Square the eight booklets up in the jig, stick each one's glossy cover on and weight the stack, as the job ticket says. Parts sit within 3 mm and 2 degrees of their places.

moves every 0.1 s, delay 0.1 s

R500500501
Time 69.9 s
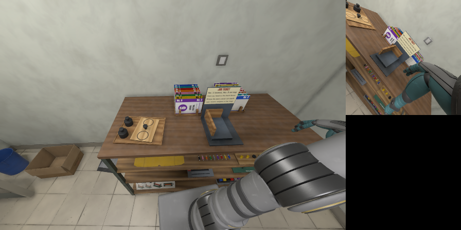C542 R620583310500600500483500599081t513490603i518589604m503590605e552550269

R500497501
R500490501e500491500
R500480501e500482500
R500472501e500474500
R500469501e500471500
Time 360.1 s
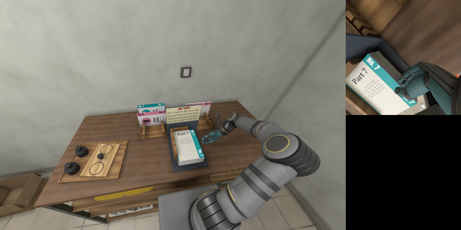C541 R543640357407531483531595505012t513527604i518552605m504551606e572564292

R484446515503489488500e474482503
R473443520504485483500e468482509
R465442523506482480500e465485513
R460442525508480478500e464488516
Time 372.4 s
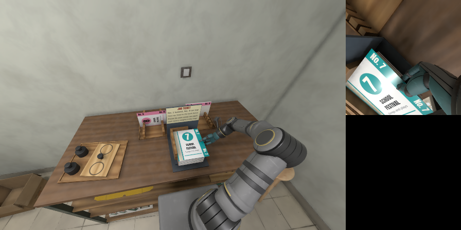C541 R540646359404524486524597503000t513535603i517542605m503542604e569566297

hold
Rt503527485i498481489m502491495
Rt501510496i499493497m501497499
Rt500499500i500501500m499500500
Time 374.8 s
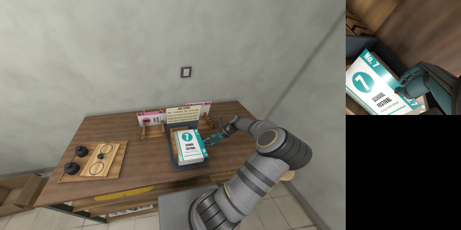C541 R544644356406531483530595505012t512527605i517552605m503551606e568563295

R483500501
R487500504
R492500504
hold
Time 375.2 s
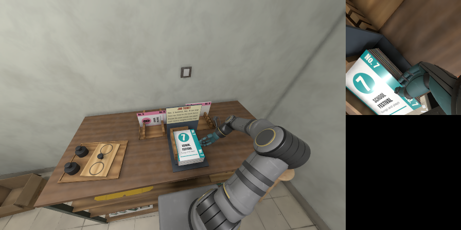C541 R539645356406531483530595505012t512527605i517552605m503551605e566562295

Rm500501500
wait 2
R504498501
R508496502500500499500
R509488502501500496500
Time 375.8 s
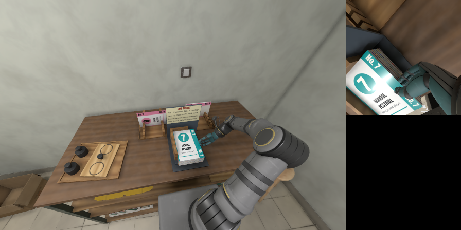C541 R539645356406531483530595505013t513527605i517552605m503552605e566562296

R505480502501500492500
R497476501502500489500
R489478499502500487500
R478485498503500485500
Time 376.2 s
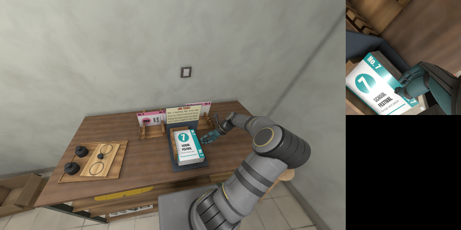C541 R541640357409537484537593506013t513527605i517552605m503552605e563558294

R468492497503500482500
R458497496504500479500
R451499496504500476500
R448500495504500475500
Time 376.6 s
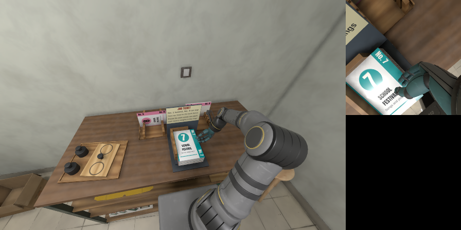C541 R532637356417554485553584509013t513527605i517552605m503552605e551551290

R449501496504500475500
R455501496504500478500
R463503497504500483500
R474508498502500488500
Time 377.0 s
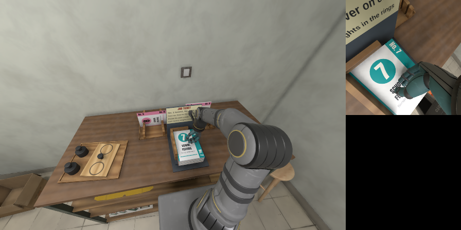C541 R517638355435575488574566513013t513527605i517552605m503552605e539547287

R484514499501500493500
R492518500
R497519500
R499514500
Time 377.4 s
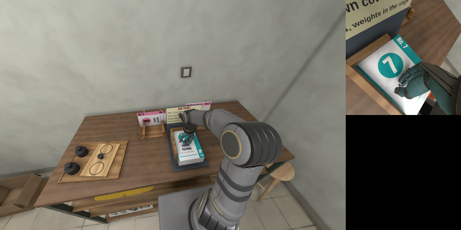C541 R510641354443581490580558514013t513527605i517552605m503552605e537547289

hold
R498507500500500500500
Rm500506503
Ri501504502m500507503
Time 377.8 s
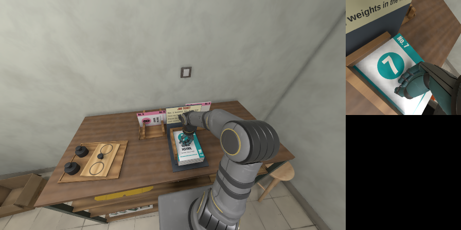C541 R510644355444582490581557514009t513527605i517549604m503547603e537548290

Rm500508504
R497504500i501505502m500510504
R497496500i501506502m500510504
R498485500i501507502m500511504
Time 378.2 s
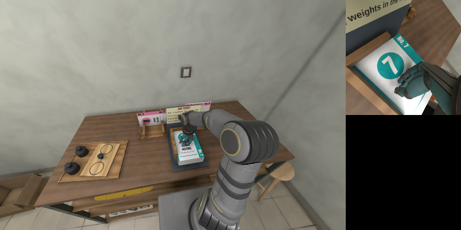C541 R510644355444583490581556515009t513527605i518549605m504548604e536548290

R499469502500499501500m500510503
R503453506500497499500i500501500m500504501
R508441515501491496500i499498499m500497499
R512435524502485493500i499497499m500494498e501499496
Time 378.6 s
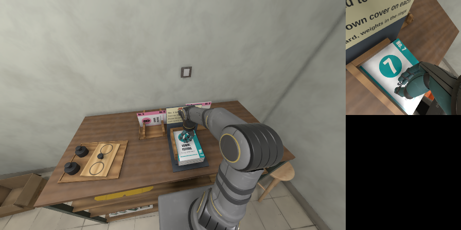C541 R511634355445583489581556516017t513527605i518555606m504558607e535546286

R517432534503479490500
R522431539504475488500
R524433542506472486500
R525438543507471486500
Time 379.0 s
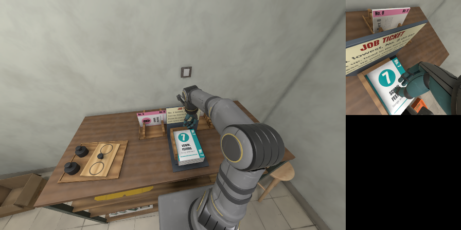C541 R516613365458589481581546536013t513527605i518552606m504552605e536547286

R525445543509471486500
R525453544510471487500
R524464546511472488500
R523476548511472489500
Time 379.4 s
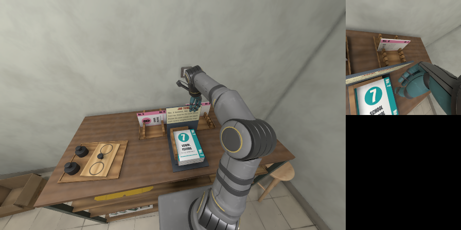C541 R524595378478595480570530564013t513527605i518552606m504552605e538549293

R522490551512472490500
R522503555513472491500
R522516558514471492500
R522526560515471493500e520521524
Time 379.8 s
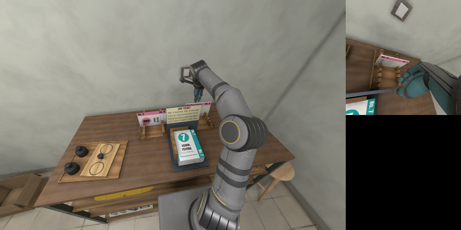C541 R531592395493599488549514586013t513527605i518552606m504552605e541553300

R522535561516471495500e524525525
R522542561516471496500e527531527
R522546560517471498500
R522548559517472498500
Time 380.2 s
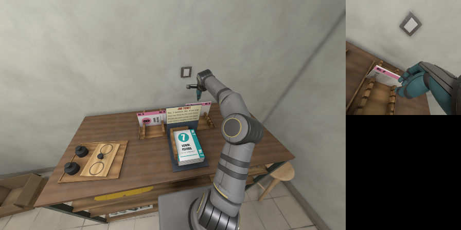C541 R538603414501600503520497598013t513527605i518552606m504552605e547561309

R520546554516474500500
R518541548514477500500
R515533537511483501500
R512525527508488501500
